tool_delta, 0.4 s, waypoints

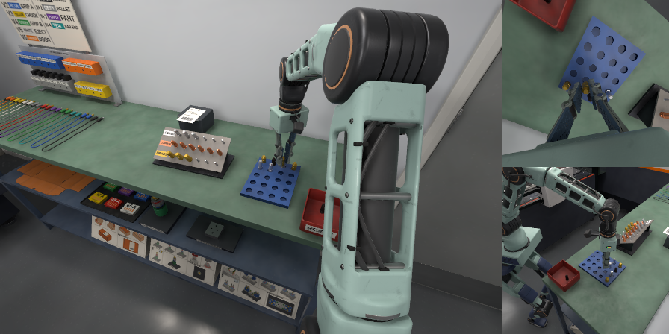R 107 479 587, -1 100 0, -91 0 -42, 17. Base. Camera 561, 0 66 75, 100 0 0

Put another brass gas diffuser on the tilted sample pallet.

R482558433508492495483 B500500500
